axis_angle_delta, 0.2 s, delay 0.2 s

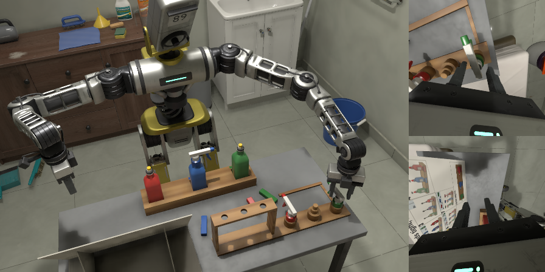R 370 -411 282, 0 1 -100, -97 -24 0, 34. L 552 442 95, 3 -2 -100, 52 85 0, 46. Base. Camera 1187 -176 1101, -72 18 -67, 29 95 -6

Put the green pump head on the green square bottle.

left position: 0.0 0.0 0.0; gripper: 0.9
base: 0.0 0.0 0.0
